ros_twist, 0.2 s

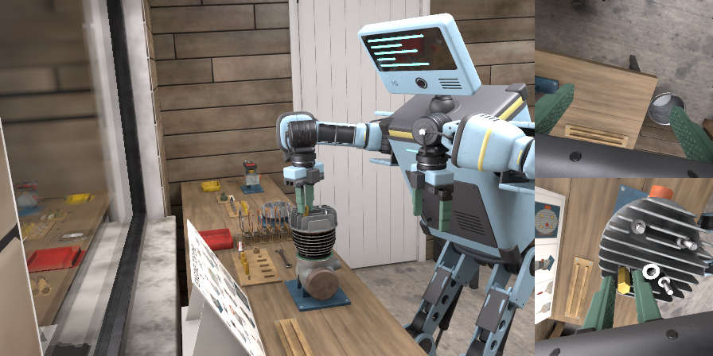R 517 -121 279, 0 0 -100, -98 -18 0, 21. L 389 205 302, 0 -1 -100, 34 94 -1, 110. Base. Camera 1253 959 672, -49 -84 -23, -86 51 -6

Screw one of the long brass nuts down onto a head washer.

right_twist: {linear: {x: 0.000, y: 0.000, z: 0.000}, angular: {x: 0.00, y: 0.00, z: 2.18}}
right_gripper: {position: 0.021}
left_twist: {linear: {x: 0.000, y: 0.000, z: 0.000}, angular: {x: 0.00, y: 0.00, z: 0.00}}
left_gripper: {position: 0.110}
cmd_vel: {linear: {x: 0.000, y: 0.000}, angular: {z: 0.00}}
